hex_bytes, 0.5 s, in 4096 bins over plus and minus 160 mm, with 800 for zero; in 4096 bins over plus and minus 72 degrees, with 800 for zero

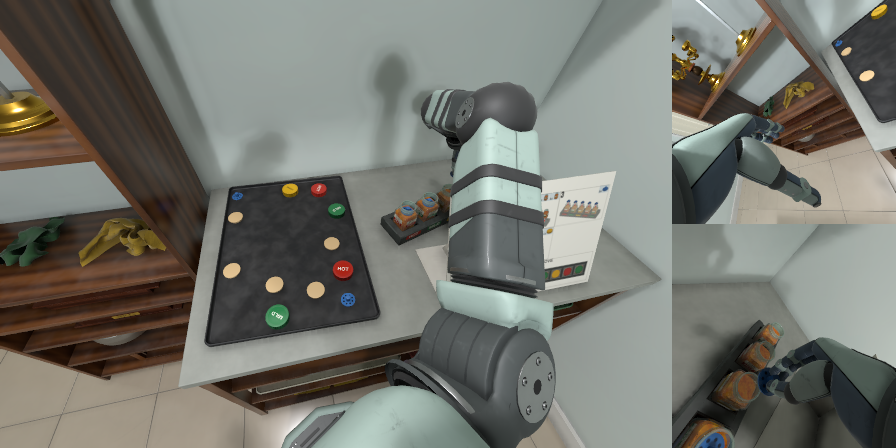R 357 459 613, 0 100 0, 95 0 32, 5, tips 13 29 105, 20 46 106, 6 47 105, -8 35 50. L -383 318 33, 0 100 0, 62 0 -78, 81, tips 13 10 103, 18 -89 104, 3 -89 105, -11 -90 102. Base. Head -39 49. Camera 639, 0 75 66, 100 0 0

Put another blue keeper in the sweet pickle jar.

80180BA28800800800FFF8008008008008008008008008008008008008017FD801800800800000800800800800800800800800800800800800800800800800800
